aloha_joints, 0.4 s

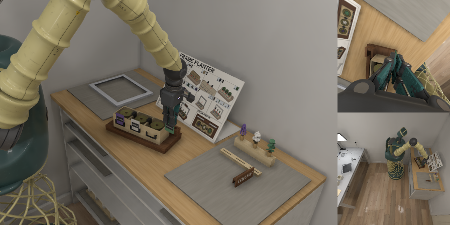R joints 149 7 17 115 -17 -38 79, 657 -104 172, -1 8 -100, -80 -59 -4, 2. Torso joints 630. Base. Camera 260 -1173 915, 29 80 -53, 95 -32 4
[2.599, 0.127, 0.304, 2.000, -0.300, -0.663, 1.373, 0.02, 0.630, 0.000, 0.000, 0.000]

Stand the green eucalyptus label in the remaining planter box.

[2.627, 0.088, 0.381, 2.104, -0.290, -0.598, 1.411, 0.00, 0.629, 0.000, 0.000, 0.000]
